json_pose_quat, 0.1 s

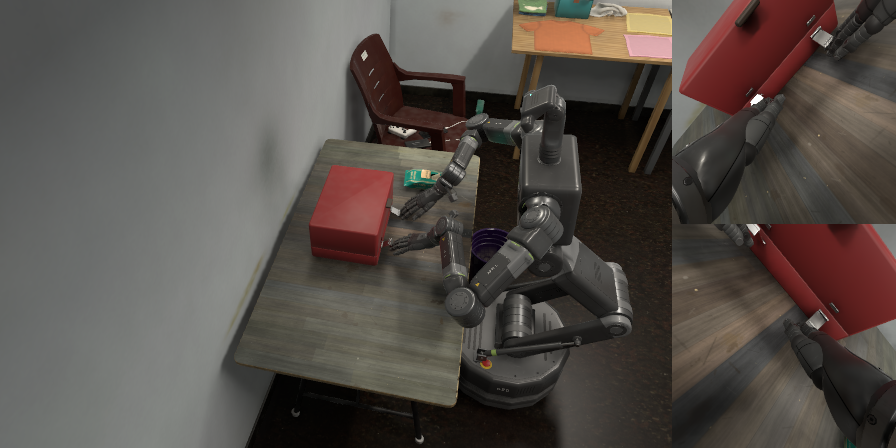R 393 -118 731, -11 -2 -99, 96 26 -11, 30, tips 55 104 74, 26 143 97, 4 153 102, -18 145 98, -40 123 85. L 394 117 761, -4 1 -100, -97 25 4, 30, tips 56 -104 75, 27 -144 97, 4 -153 102, -18 -145 97, -39 -121 88. Base. Camera 315 1461 2257, 20 -68 -71, -97 -24 -4
{"right": {"position": [0.393, -0.118, 0.731], "rotation": [0.035, -0.607, -0.793, 0.042], "gripper": 0.030, "thumb": [0.055, 0.104, 0.074], "index": [0.026, 0.143, 0.097], "middle": [0.004, 0.153, 0.102], "ring": [-0.018, 0.145, 0.098], "little": [-0.040, 0.123, 0.085]}, "left": {"position": [0.394, 0.117, 0.761], "rotation": [0.014, 0.611, -0.791, -0.017], "gripper": 0.030, "thumb": [0.056, -0.104, 0.075], "index": [0.027, -0.144, 0.097], "middle": [0.004, -0.153, 0.102], "ring": [-0.018, -0.145, 0.097], "little": [-0.039, -0.121, 0.088]}, "base": [0.000, 0.000, 0.000]}

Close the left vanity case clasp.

{"right": {"index": [0.027, 0.143, 0.097], "ring": [-0.018, 0.144, 0.097]}, "left": {"position": [0.395, 0.117, 0.766], "rotation": [0.010, 0.611, -0.792, -0.014], "gripper": 0.029, "thumb": [0.055, -0.104, 0.075], "index": [0.027, -0.144, 0.096], "middle": [0.004, -0.154, 0.102], "little": [-0.040, -0.123, 0.085]}}
